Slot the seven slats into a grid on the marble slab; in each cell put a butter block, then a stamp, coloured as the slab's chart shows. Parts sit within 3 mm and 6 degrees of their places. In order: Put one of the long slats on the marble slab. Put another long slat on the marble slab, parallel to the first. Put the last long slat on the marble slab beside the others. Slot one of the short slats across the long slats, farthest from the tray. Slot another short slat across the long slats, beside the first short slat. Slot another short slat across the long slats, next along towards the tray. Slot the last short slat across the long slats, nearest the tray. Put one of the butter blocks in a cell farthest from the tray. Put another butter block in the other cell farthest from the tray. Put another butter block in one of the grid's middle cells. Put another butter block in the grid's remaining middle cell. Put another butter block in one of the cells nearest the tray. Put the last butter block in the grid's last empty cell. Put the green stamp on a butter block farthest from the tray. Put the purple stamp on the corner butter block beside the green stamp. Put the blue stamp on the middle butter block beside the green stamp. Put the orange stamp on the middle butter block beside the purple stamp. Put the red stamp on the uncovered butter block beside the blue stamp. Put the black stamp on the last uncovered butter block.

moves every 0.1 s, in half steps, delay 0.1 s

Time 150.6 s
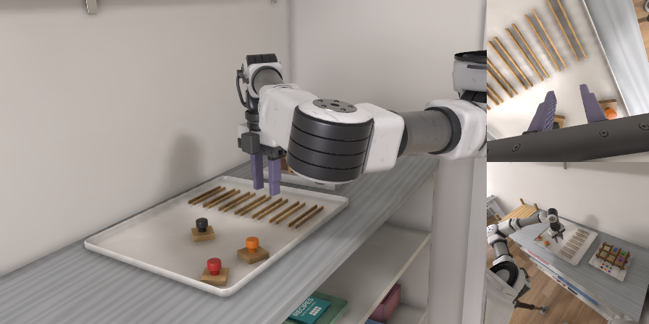C517 R508590483501600501561501421038e524540397

R471510391497508499500
R473520399498508501500
R477526413500508500500e555528448
R485530441e535530469
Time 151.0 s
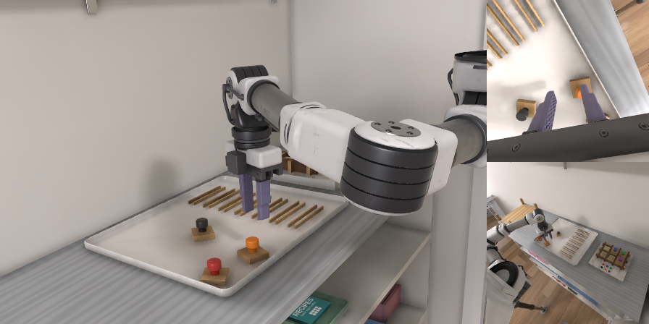C517 R502593461501600501555501417038e537544381

R492526468
R496516486498500501500
hold
hold
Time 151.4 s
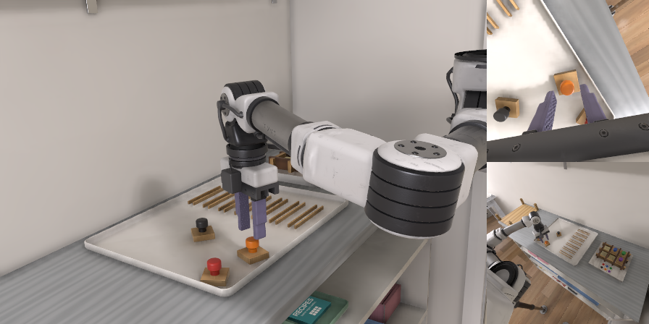C517 R500597455501600501554500416038e543549376

hold
R499514503
R498528501500502500500
R498530501
R500524500500500500476
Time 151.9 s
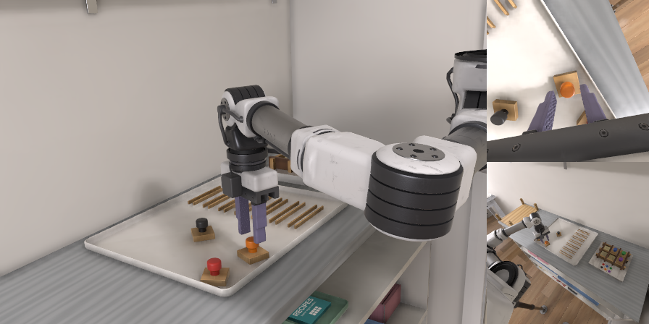C517 R500600455501600501554500416038e543550376

R500516500
R500508500
hold
hold
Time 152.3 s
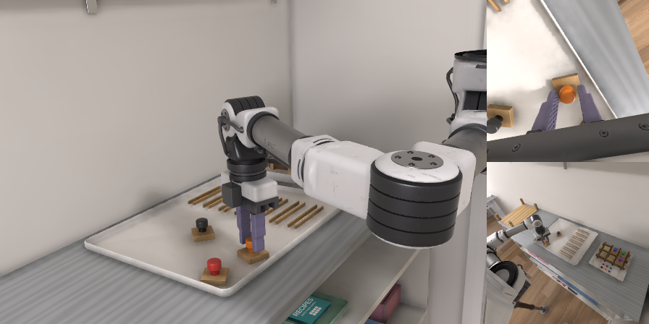C517 R500604455501600501554500416024e543552376

hold
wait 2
R500480500
R502458503
R508448521500498500500
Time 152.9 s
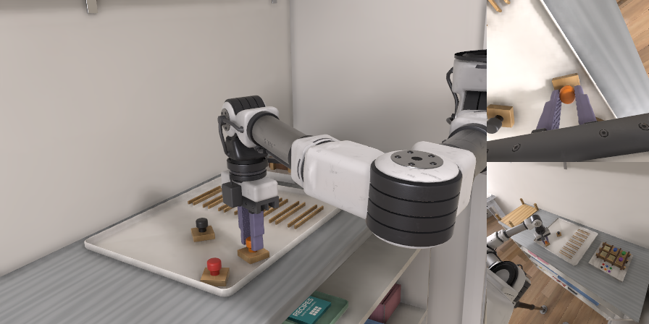C517 R500602455501600501554500416022e543551376

R515450543498496501500
R524460570497494499500
R533472588496492500500
R538484599497492502500
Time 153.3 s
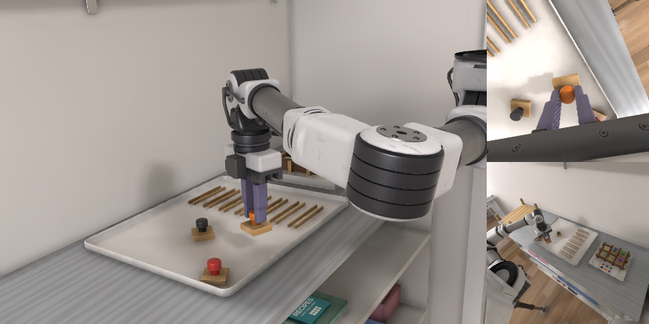C517 R503592463501600500556499417022e537544381

R539490601498492501500
R537492602497490499500
R537492602497490499500
R539492601498492501500
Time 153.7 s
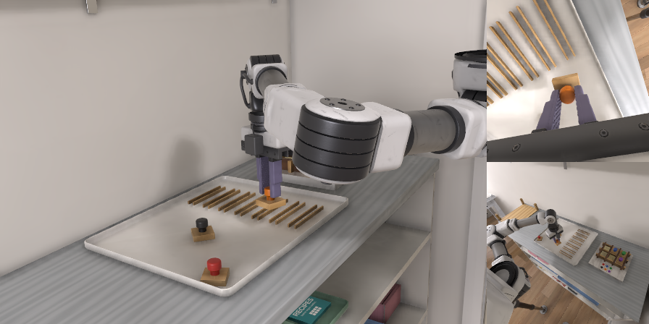C517 R511589484500600496561497421022e524539397

R539490601498492501500
R539490601498490501500e460486607
R539490601497490499500
R538490599497492499500
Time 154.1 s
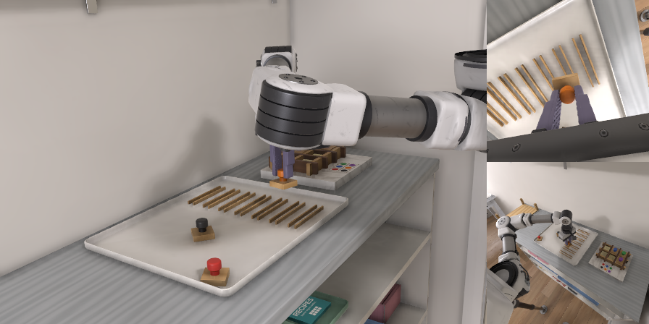C517 R519588505500600494567495426022e514534419

R538488599498492501500
R539490601498492501500
R539490601497490499500
R539490601497490499500
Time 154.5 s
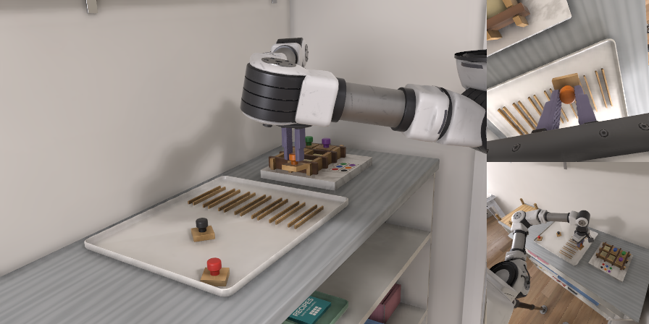C517 R527586526501600491571493430022e510531443

R539490601498492501500
R540490600498492501500
R539494598497490499500
R538498599497490499500
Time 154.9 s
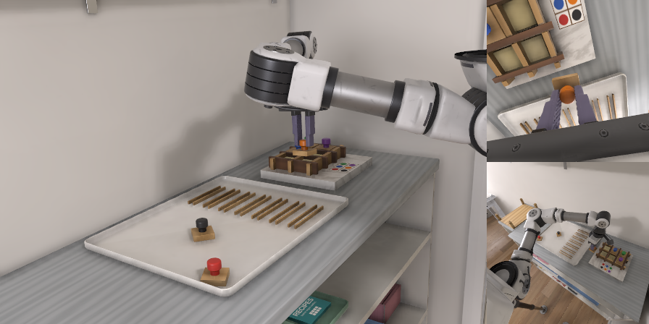C517 R535584547501599488576491435022e513528466

R538504599497492499500
R534514589498494501500
R529522574500494500500
R518528548
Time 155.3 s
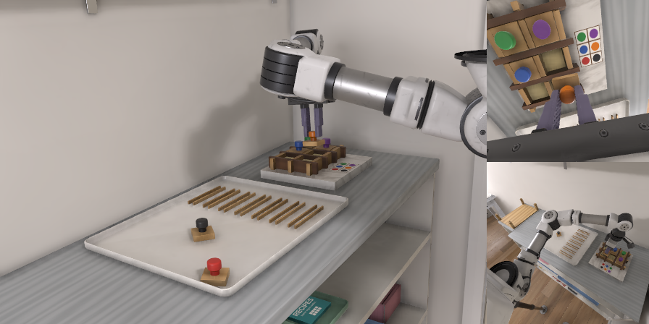C517 R543585567502599485580489440022e521529488

R510526527500498500500
R502516511500498500500
hold
hold
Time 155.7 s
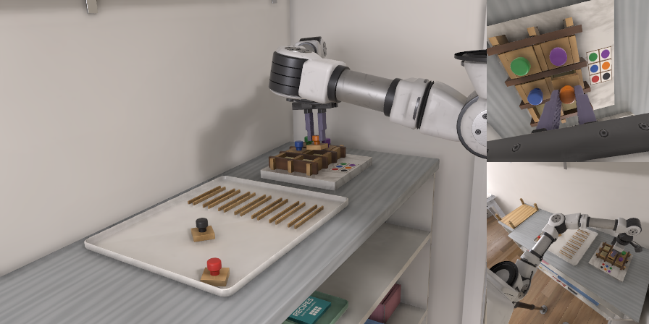C517 R545590574503599485581489442022e524532495

hold
R500506500
R499512498498502501500
R499512498
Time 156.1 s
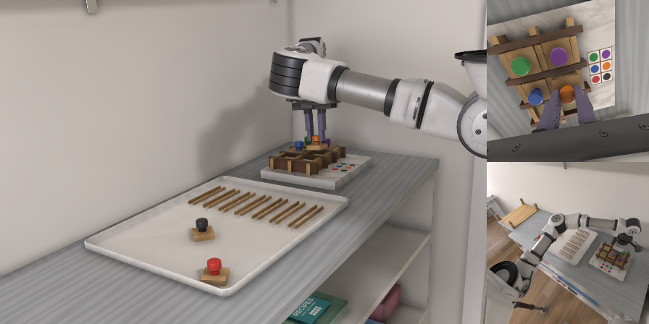C517 R545590574503599485581489443022e524532495

R498506501
R499502503
R499502506
R499506503506500501500
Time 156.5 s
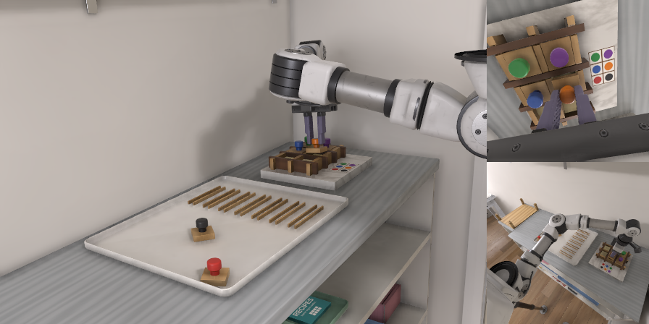C517 R545592574502599484581489442022e524533495

R499510498511500503500
R499514494518500503500
R500514493523500502500
R501510494
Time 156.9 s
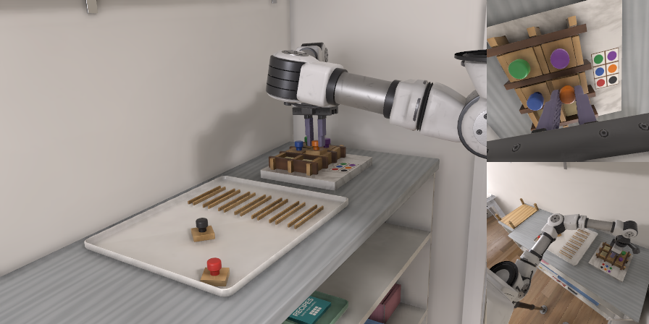C517 R545594574501600492581495441022e522533492

hold
R500500500500500500500
hold
R500500500500500500516
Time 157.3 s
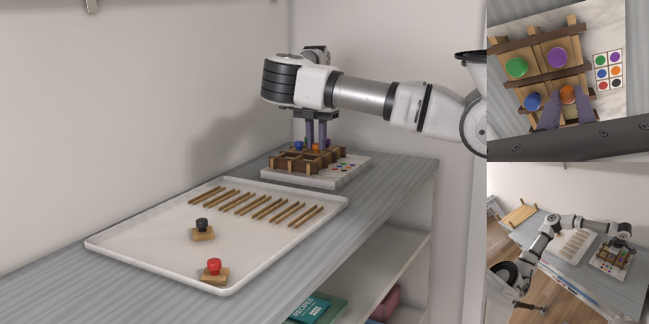C517 R545595574500600499581499441022e519534488

hold
hold
hold
hold
hold
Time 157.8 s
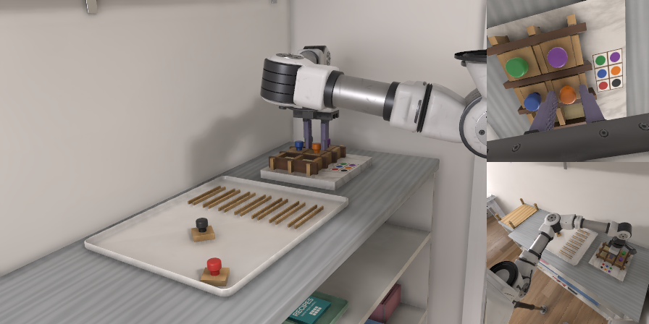C517 R545595574500600498581499441038e519534488

hold
hold
R498482492
R491466482500498500500
R479460454500496500500
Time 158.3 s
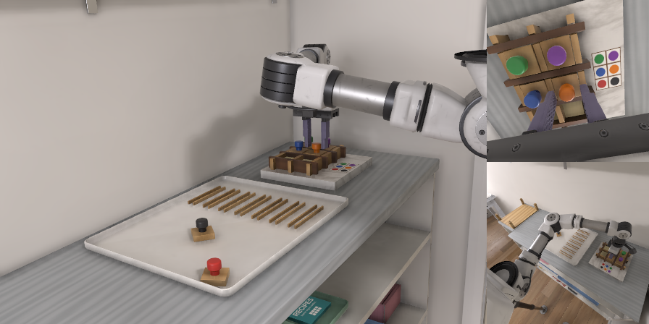C517 R545592573500600498581499441038e519533487

R468468428500492500500
R459478410500490500500e468492407
R455490401500490500500
R454500399500490500500
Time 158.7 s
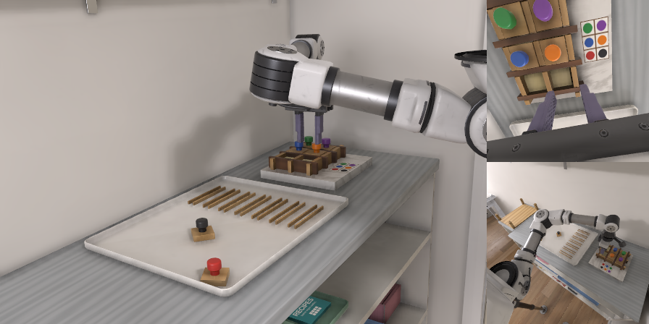C517 R538586558500600499584499446038e515530474

R454502399500490500500
R454504399497490499500
R454506399497488499500
R454506399500488500500
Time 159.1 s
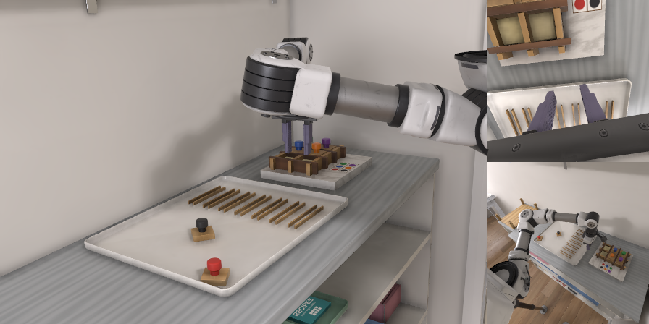C517 R528587536500600499588499452038e511530451

R455506396500490500500
R455506396499490498500
R454506399499490498500
R455506401498490501500
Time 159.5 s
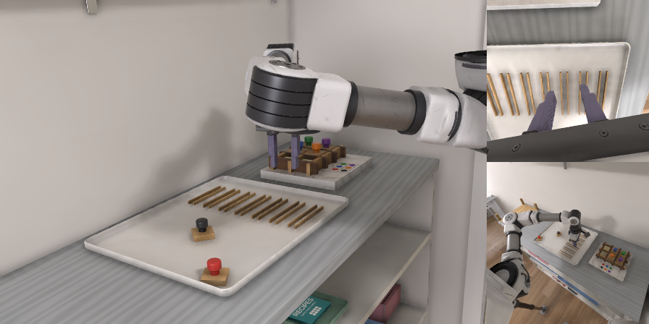C517 R519588515501600500591499460038e513531428

R454504399498488501500
R454504399500488500500
R456504398500490500500
R456506398499490498500
